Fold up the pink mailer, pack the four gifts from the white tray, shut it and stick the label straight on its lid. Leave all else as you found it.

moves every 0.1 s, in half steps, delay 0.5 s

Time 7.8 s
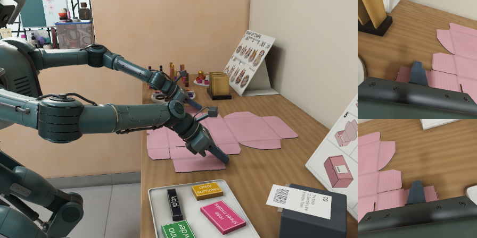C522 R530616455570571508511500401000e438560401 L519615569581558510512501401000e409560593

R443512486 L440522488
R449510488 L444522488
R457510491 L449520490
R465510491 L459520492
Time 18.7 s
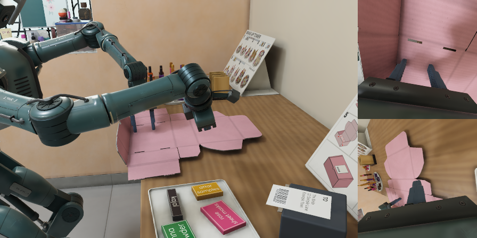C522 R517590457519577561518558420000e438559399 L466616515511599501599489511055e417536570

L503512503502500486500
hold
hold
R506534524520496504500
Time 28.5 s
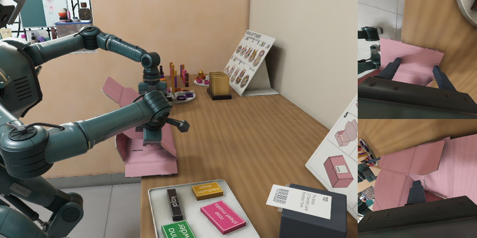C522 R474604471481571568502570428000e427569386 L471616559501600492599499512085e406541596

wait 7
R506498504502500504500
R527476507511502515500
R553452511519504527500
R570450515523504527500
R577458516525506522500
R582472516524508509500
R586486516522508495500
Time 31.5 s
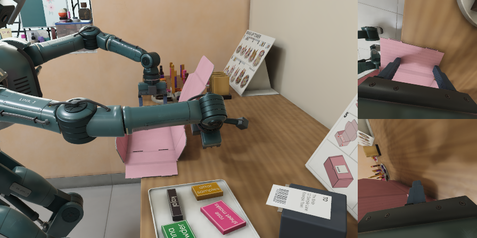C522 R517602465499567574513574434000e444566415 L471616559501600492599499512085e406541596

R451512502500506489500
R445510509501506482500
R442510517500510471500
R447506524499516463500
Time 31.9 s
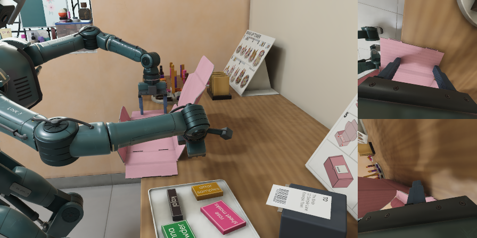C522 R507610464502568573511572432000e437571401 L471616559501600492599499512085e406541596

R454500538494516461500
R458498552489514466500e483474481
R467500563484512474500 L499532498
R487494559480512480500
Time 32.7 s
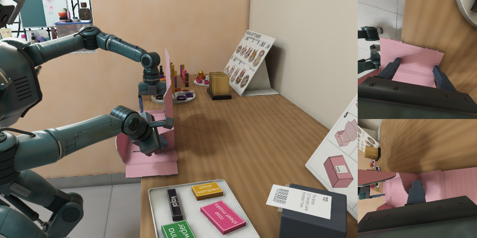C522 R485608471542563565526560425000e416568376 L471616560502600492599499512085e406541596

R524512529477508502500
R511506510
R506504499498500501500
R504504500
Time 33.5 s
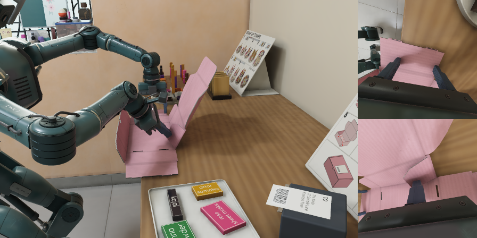C522 R489609488554576536519530407000e435569398 L471616560502600492599499512085e406541596

R451444474497498517500e488458473
R436438480494496527500
R428446475499494531500
R421460465503492531500
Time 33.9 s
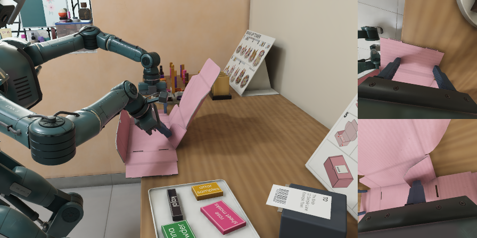C522 R488608487554576536520530407000e435569397 L471616560501600492599500512085e406541596

R420476453507492530500
R421490446510492528500
R421500441515492528500
R422506439518492525500
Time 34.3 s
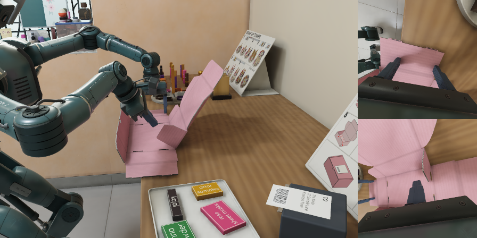C522 R476595482542583535517531406000e433561392 L471616560501600492599500512085e406541596

R426524443523492518500
R436544450529494511500
R465570470523498503500
R496590491514500496500
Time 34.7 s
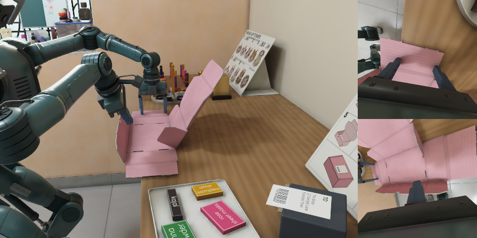C522 R460590472525588541515538409000e423559381 L471616560501600492599500512085e406541596

R524578505506502495500
R545552508504502494500
R555526510
R558508511
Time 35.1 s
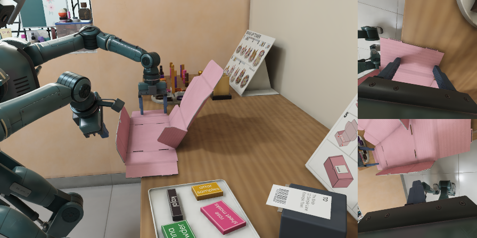C522 R443597459512580559514557419000e398557366 L471616560502600492599499513085e406541596

R559494515497500503500
R557488520497500508500e556510527
R550488533494498511500 Le503504497
R539488544492496512500
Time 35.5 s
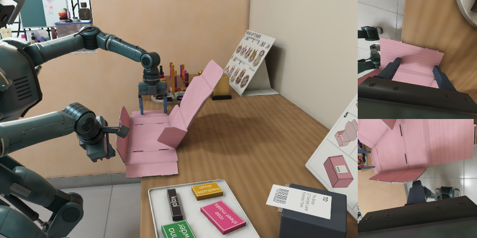C522 R447610459515576563516561422000e396559365 L471616560502600492599500513085e406541596

R526492552489496514500
R515494557487496515500
R498498558483496516500
R486502557480496518500
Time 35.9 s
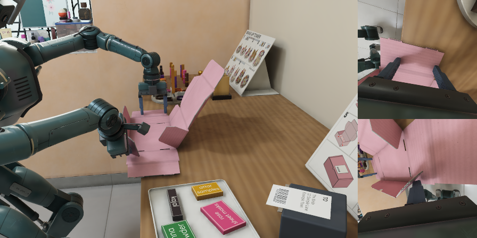C522 R460609463512578562514560422000e407562370 L472616560502600492599499514085e406541596

R473510552474496516500
R464514542471496513500
R476510524479498507500
R493506510
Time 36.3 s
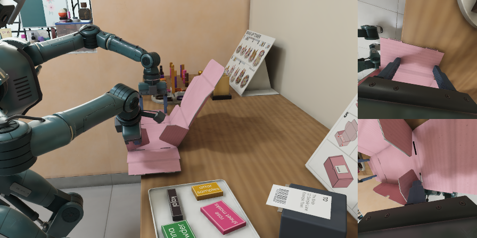C522 R465607474501584555511554417000e422564381 L472616559502600492599499514085e406540595

R501504502498500501500
hold
hold
hold
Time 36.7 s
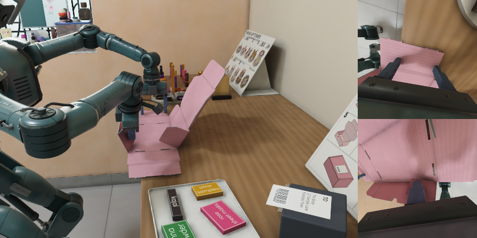C522 R458609484490592538508539408000e434563394 L472616559502600492599499514085e406540595

R506498499
R521478488497500499500
R537456479496502495500
R545438482490508492500
R543432489483518490517
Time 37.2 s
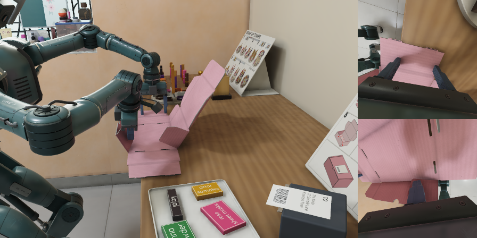C522 R458609485490593536508537407000e435563396 L472616559502600492599499514085e406540595

R534448493483532497500
R525470491485544505528
R518484492486548508500
R515488493489548509523
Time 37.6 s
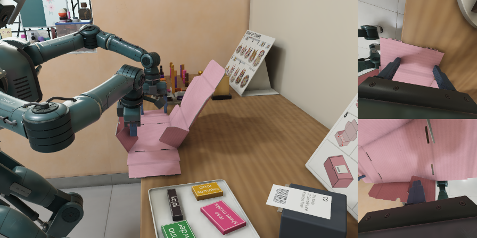C522 R460605483491593535508536407000e435560396 L472616559502600492599499514085e406540595

R512492492491548509500
R512496492493548508518
R510498493493548508500
R510498493493548508517e501480508
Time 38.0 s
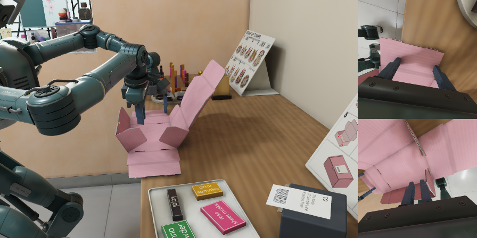C522 R468593480500597525492525404015e438553400 L472616559502600492599499514085e406540595

R510498493493548508500e501480508
R510496493492548506517e505492511
R509498491492548506500e505492511
R509500491492548506517
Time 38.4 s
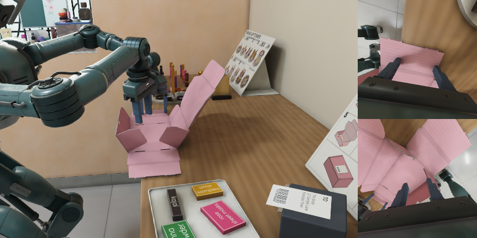C522 R471590478501599516452515414052e439550403 L472616559502600492599499514085e406540595

R510498493491548504500
R508498494493548503517
R510498493493548503500
R510498493492546501500
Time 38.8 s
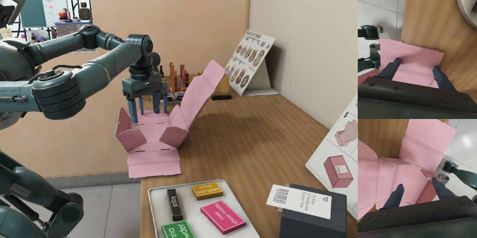C522 R472588476501599510423507436077e440547405 L472616559502600492599499514085e406540595

R507500497494528501500
hold
hold
hold
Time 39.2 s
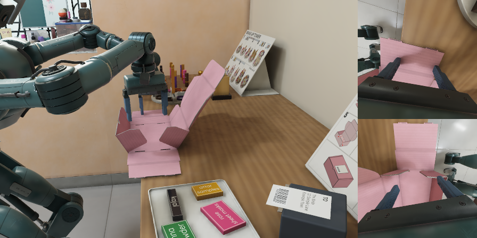C522 R474588474500600504405501468103e440545407 L472616559502600492599499514085e406540595

R508520503500508500500
R511536504500516500500
R511540504500512500500
R508536503
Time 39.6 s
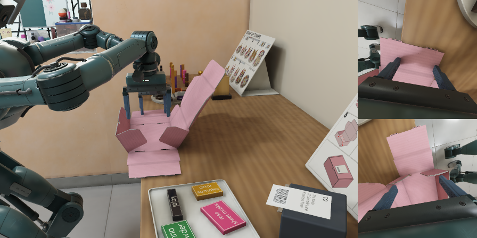C522 R475587473500600499401500490107e441544408 L472616559502600492599499514085e406540595

R504534500
R503530501501500502490
R501522502
R499520503499500503484
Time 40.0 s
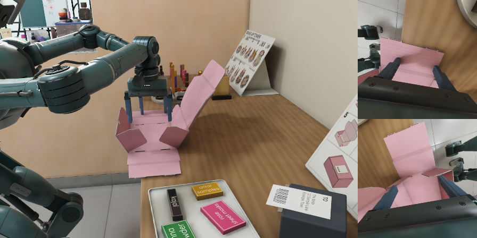C522 R476592473500600500400500497107e441546408 L472616559502600492599499514085e406540595

R500520504
R498518505499500503490
R498520505499498503500
R499518507499496503490
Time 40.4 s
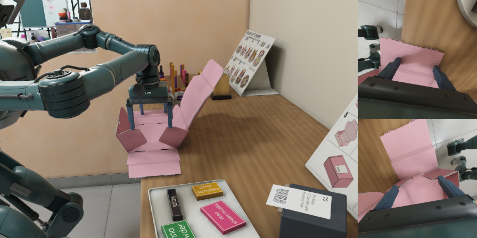C522 R476596473501600500400501498103e441548408 L472616559502600492599499514085e406540595

R498520510498496501500
R498520510500496500491
R497522508501494502500
R497520508501494502493
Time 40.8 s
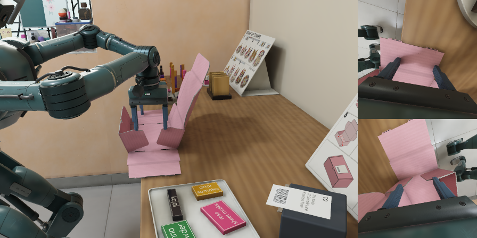C522 R476597474500600500400500498076e441549408 L472616559502600492599499514085e406540595

R497524508498494501500
R497524508498494501493
R496528506
R495530504500496500500
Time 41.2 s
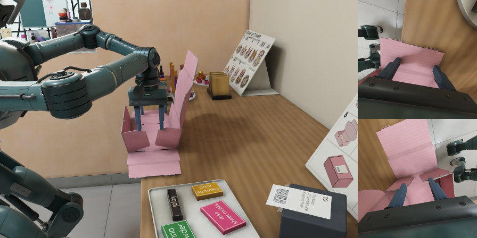C522 R475598475500600500400500495057e442549409 L472616559502600492599499514085e406540595

R496536502
R496542500
R496542500
hold
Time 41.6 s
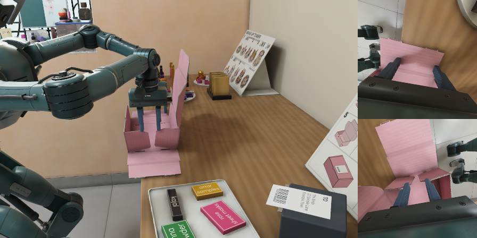C522 R475599477500600500400500491040e442550410 L472616559502600492599499514085e406540595

hold
hold
L503498501496508502487
L510468502493520499473
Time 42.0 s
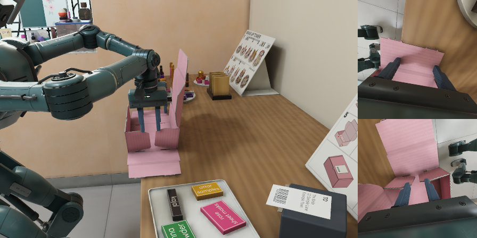C522 R475600477502600501401502490037e442550410 L472616559502600492599499514085e406540595

L524454505489536490500
L536462506485550485473
L541476508484558483500
L541482508484562479477e503520503
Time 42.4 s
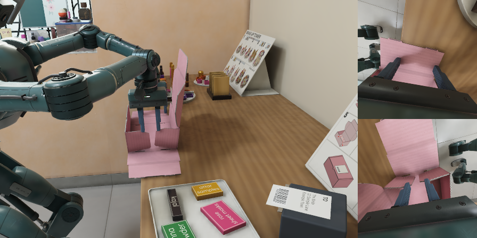C522 R475600478502600501401502490037e442550410 L472616560502600491599500513085e406540595

L542484505482562475500e504520500
L542486501481562473481e506522495
L541492493480562470500
L539498485477562464478
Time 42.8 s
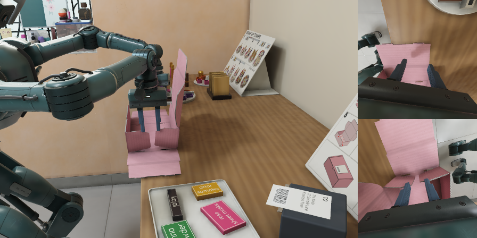C522 R475600478502600501401502490037e442550410 L477608561505598481598492483050e405541597

R495538494496500506500 L539504478475560459500
L534508469472556458500
L525516458470538467500
L513522450469518479500
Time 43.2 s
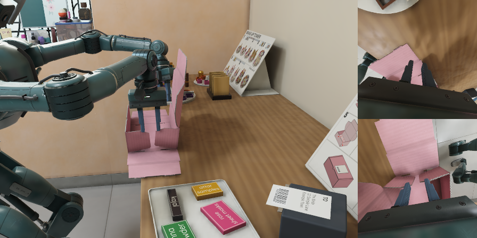C522 R475600478502600501401502490037e442550410 L485604562511593465577470444018e406546597

L492526458479504479500e466532537
L470528467492496473500e442520570
L458520475501494464500e428510578
L453516477509494457500
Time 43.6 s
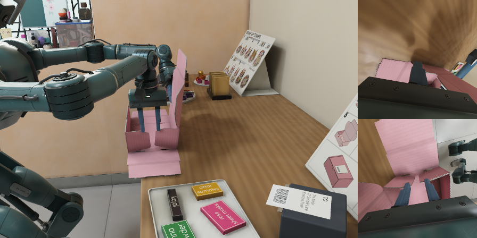C522 R475600478502600501401502490037e442550410 L492605556516579441535440428000e408556595

R497538493 L454520470515494456500
L460524465521494460500
L464526459526496464500
L481504458524496471500
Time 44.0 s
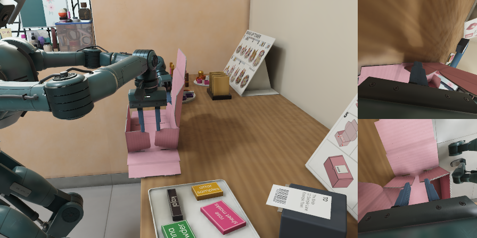C522 R475600478502600501401502490036e442550410 L489608549530567432519426436000e403564601

L487502457523498483500e519464489
L496504456525498487500
L507504453527494492500
Re501514497 L523502448530488498500e556518453
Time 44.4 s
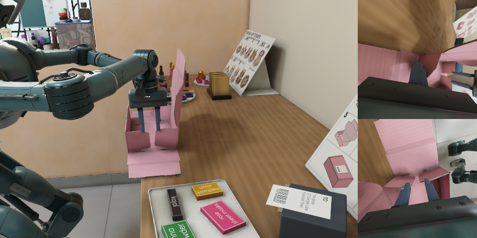C522 R475600478501600501401501490036e442550410 L480610542554561442499432427000e389562613

L538502452533486505500
L542502461535488509500
L530502478523494507500
L512502492508498503500
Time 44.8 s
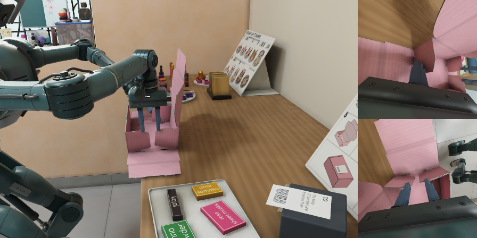C522 R475600478501600501401502490037e442550410 L477610533564562455491447415000e392556612

hold
hold
hold
L498500501
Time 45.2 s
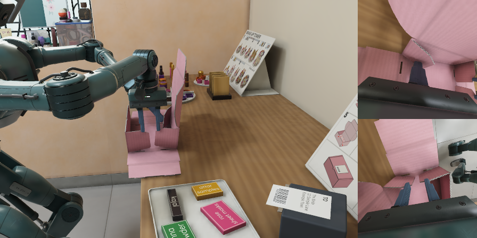C522 R475600478502600501401502490037e442550410 L484610523565572477501469405000e406556598

L476482511500500504500
L454460520499502512500
L446436517498504525500
L443422510499506536500
L430432516492508541500
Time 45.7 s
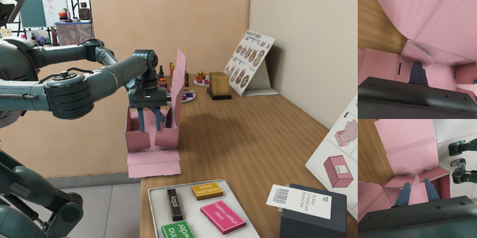C522 R475600478502600501401502490037e442550410 L485610523565573478501470405000e407555596

L418456532485510540500
L413478546478512534500
L411496551474512529500
L411516551470510520500
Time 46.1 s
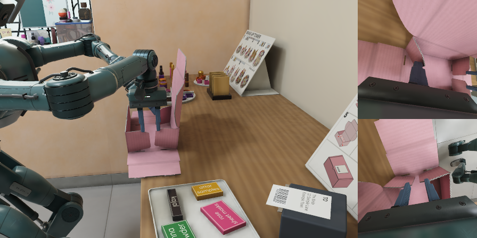C522 R475600478502600501401502490037e442550410 L476601527558578476503469405000e403548601

L419536543467506510500
L450566525474502501500
L486590508482500495500e456542520
L522580499490500493500
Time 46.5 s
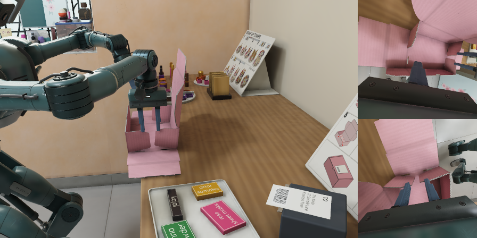C522 R475600478502600501401502490037e442550410 L459590533533587465506461408000e393544610

L544554500498498495500
L556528497
L561508494502502504500
L563500485502504510500
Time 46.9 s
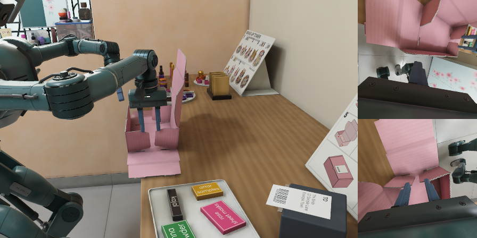C522 R475600478502600501401502490037e442550410 L442598542525580445505442418000e373554622

L558500472504502514500
L545500458507504516500e575486451
L534500448511504519500
L517502440514502518500
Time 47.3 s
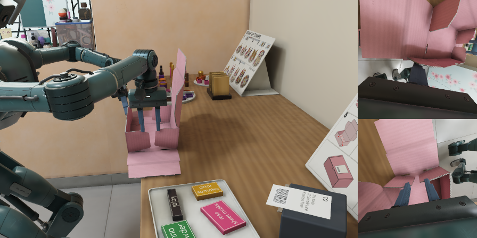C522 R475600478502600501401502490037e442550410 L448610542529576442503439421000e376560621

L501502438517502514500
L483502442524500509500
L473504451528500505500
L482504471521500502500e522468470
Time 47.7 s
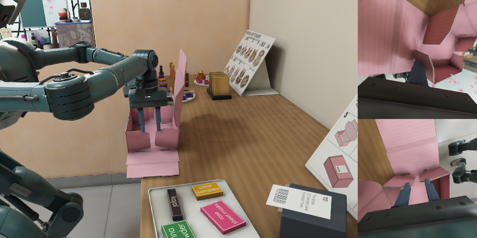C522 R475600478502600501400502490037e442550410 L461610536519580444506442419000e391559612

L495502489
hold
hold
hold
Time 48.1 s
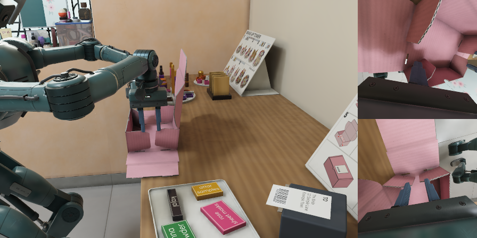C522 R475600478501600501400501490037e442550410 L461610524509589455511454412000e403554601

hold
hold
L501502497
hold
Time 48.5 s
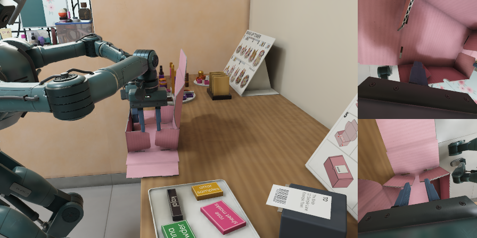C522 R475600478501600501401501490037e442551410 L459610520508593463511462408000e406550597

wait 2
L504500500
L516490512501500502500
L529476526503500501500
L531456525509500500500
L525438517513500501500
L521428508515500500500e507450477
L516432506515498500500e506450475
L510458502e502470486
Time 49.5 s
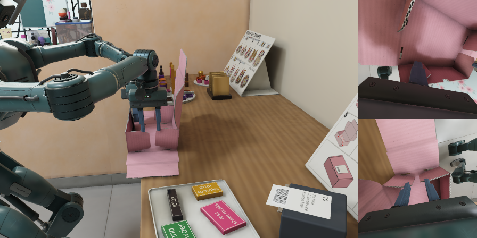C522 R475600478501600501401501490037e442551410 L460609521508593463511462408000e406550597

hold
hold
hold
hold
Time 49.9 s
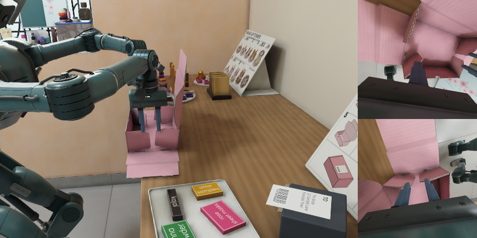C522 R475600478501600501401501490037e442550410 L465596525508595471511470405000e407543594

hold
L504504500
hold
hold
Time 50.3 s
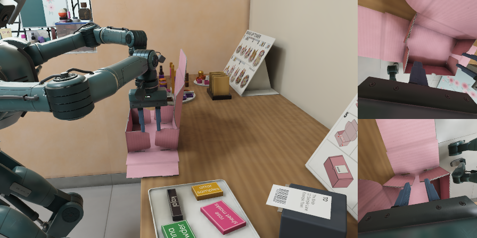C522 R475600478501600501401501490037e442550410 L466590525508596475512474404000e408539592

hold
L478508534492502493500
L452516568483504486500
L441520583477502484500e399534611
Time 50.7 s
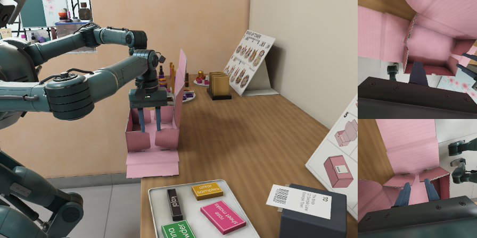C522 R475600478501600501401501490037e442550410 L466591526508596475512474404000e408539592

L443524578479502483500e388536598
L451538570481502478500e387544581
L459558560481498471500
L472580541483494466500
L485594526487492462500
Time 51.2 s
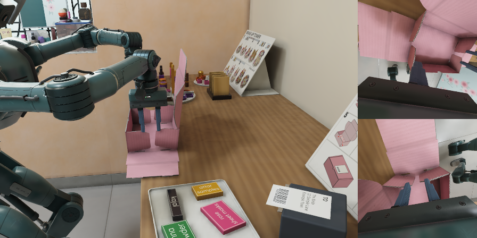C522 R475600478501600501401501490037e442550410 L461592533513594469509467406000e400542603

L494598520489492461500
L499592518488492464500
L518566512491496475500
L539534509496498486500
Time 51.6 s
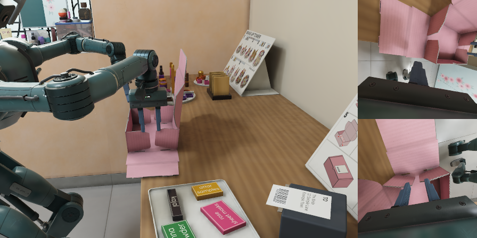C522 R475600478501600501401501490037e442550410 L449600549530584455501453412000e375552621

L545504508500498496500e530498493
L541482508
L525458506503498501500
L509440505504498500500
